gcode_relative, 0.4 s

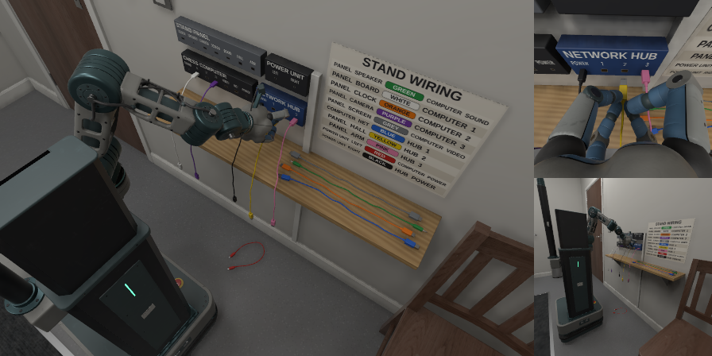R -237 -587 928, 3 -76 -65, -73 43 -53, 9, tips 0 -14 157, 21 0 124, 0 14 160, -14 0 160. Base. Camera -701 50 1693, 36 -49 -80, -80 -60 0

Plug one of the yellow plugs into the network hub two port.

G91 G1 X-2.8 Y-4.5 Z-1.5 A0.0 B0.0 C0.0 S0.0
M100 (thumb) 0.0 0.9 1.0
